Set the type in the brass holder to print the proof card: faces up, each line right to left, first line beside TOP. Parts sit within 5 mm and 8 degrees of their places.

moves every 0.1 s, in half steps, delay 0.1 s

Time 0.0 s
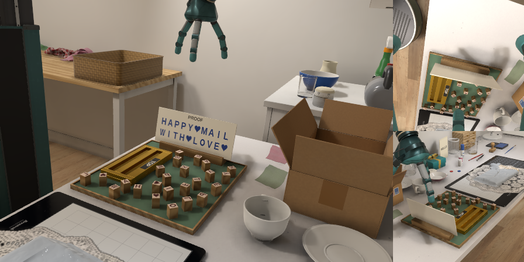C521 R501532504500600500576500435148t500416653i573542653m427542653e452455501

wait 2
R502504496501502498500
R506508490499506497500
R509514482500508496500
R512520477500512494500
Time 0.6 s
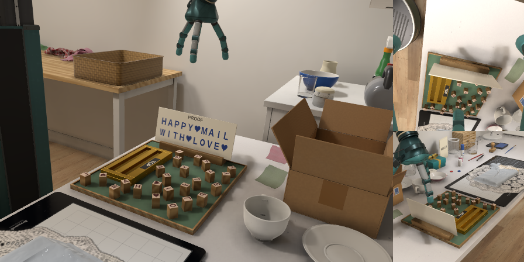C521 R503534502502600500574498433148t500416653i573542653m427542653e451459500

R515524469502516490500
R515528463501520487500e489538474
R516530457501522487500e480550475
R513534451502524486500
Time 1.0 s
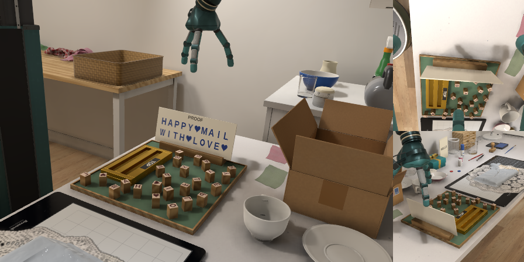C521 R506539494510600500563493423148t500416653i573542653m427542653e448466495

R511536446502528486500
R509534441502530484500
R504534437501532481500
R496534436502534479500
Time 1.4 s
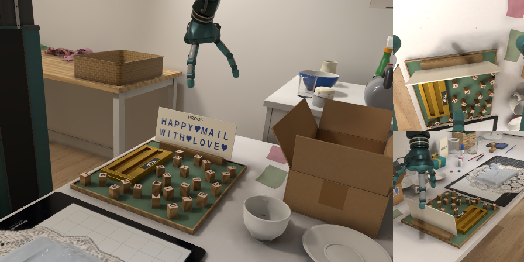C521 R508547482521598498544488411148t500416653i573542653m427542653e441480488

R488530435504536480500
R480526433504538480500
R473522435505538478500
R465516438505538478500
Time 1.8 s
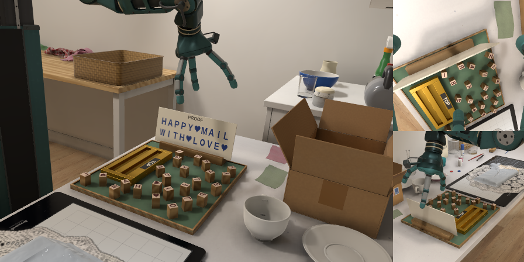C521 R504553468535594493516487402148t500416653i573542653m427542653e428496483

R457508441505538478500
R448504446507538479500
R435500454509540482500
R423498462512542486500
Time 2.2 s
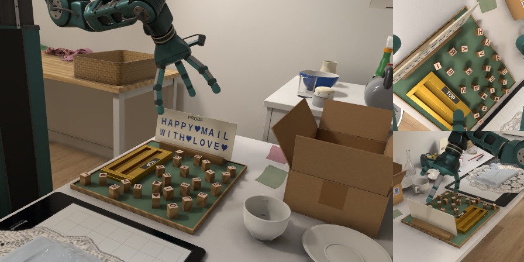C521 R493554456545588486485492401148t500416653i573542653m427542653e411511483

R415494470516542487500
R414490478517540490500
R417486487517536490500
R421482498517532490500
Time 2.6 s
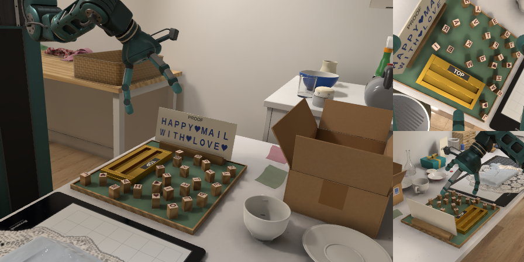C521 R475552451548586483457507410148t500416653i573542653m427542653e394520488

R427480505517530490500
R433478509515528491500
R438478514514524493500
R446478515512520492500
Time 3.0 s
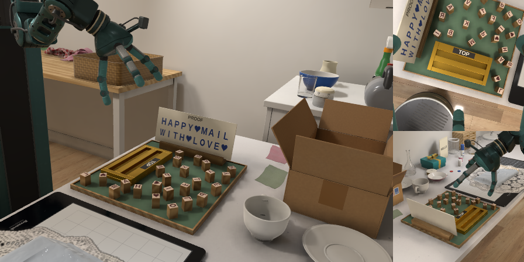C521 R460547453551585483440520422148t500416653i573542653m427542653e381525496

R455480516512518492500
R461482516509516493500
R469484513506512496500
R478486511506508496500
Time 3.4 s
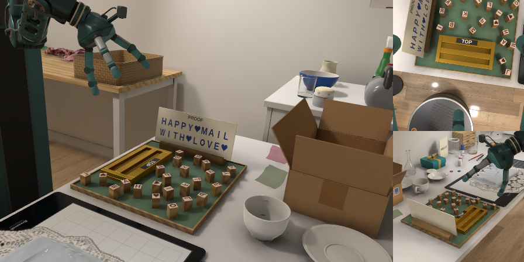C521 R452542456553583483433529432148t500416653i573542653m427542653e375527503

R485492509505506498500
R492496503
hold
R500500500
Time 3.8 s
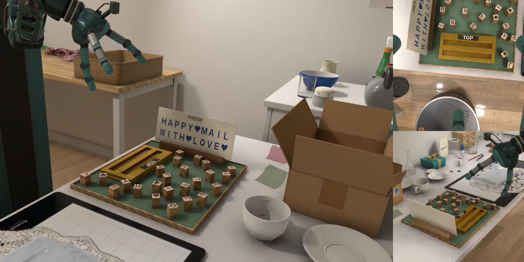C521 R450541457553583483431531434148t500416653i573542653m427542653e373527505

hold
hold
B502500500
B509500500
B522500500
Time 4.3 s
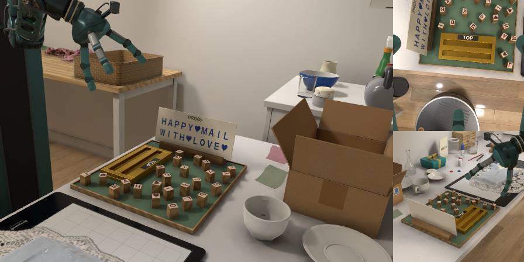C521 R450541457554583483432531434148t500416653i573542653m427542653e374527504

B536500499
B548500499
B556500499
B561500499
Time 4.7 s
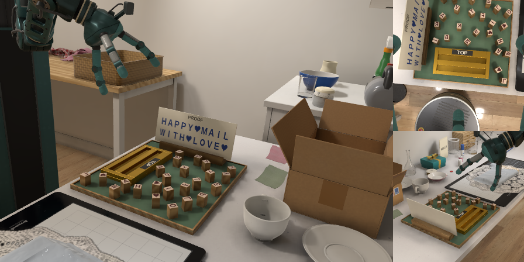C521 R465541444553583483431531434148t500416653i573542653m427542653e389527492

B563500499
B561500499
B555500499
B546500499
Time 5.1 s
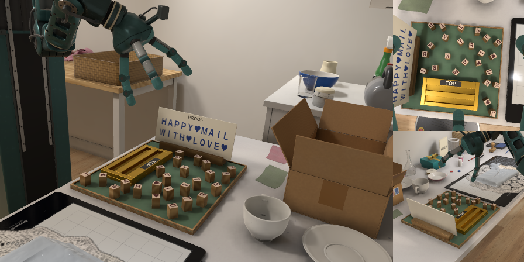C521 R485541427553583483431531434148t500416653i573542653m427542653e408527475

B535500500
B522500500
hold
hold
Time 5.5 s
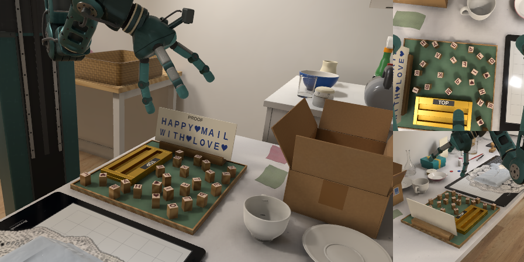C521 R493542419553583483431531435148t500416653i573542653m427542653e417527468

R494498504 B500500500
R492508499503504503500t500506500i495497500m505497500
R489522489508510506500t500512500i490494500m510494500
R483532484511514509500t500511500i490494500m510494500
